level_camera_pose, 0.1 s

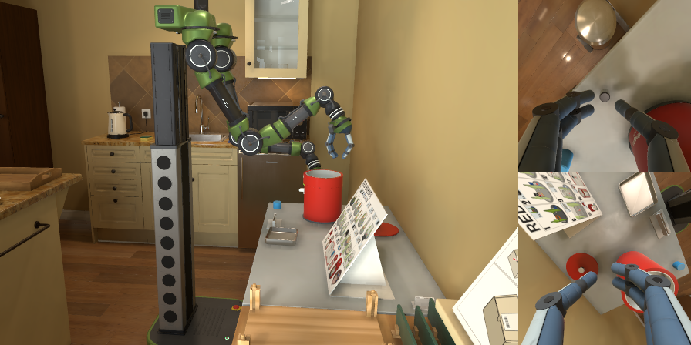R 321 323 1697, 1 100 0, -84 1 54, 20, tips 0 -19 146, 12 18 147, -12 18 147. L 282 608 2058, 0 100 0, 56 0 -83, 28, tips 0 23 145, 12 -23 146, -12 -22 147. Base. Camera 656, 0 23 97, 100 -1 0
R580581674501600500416501554020t500500500i500500500m500500500 L570652764500600500556500417028t500500500i500500500m500500500 B500500500

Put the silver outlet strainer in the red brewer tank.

R580581674501600500416501554019t500501500 L571657764500600500556500417028m500499500
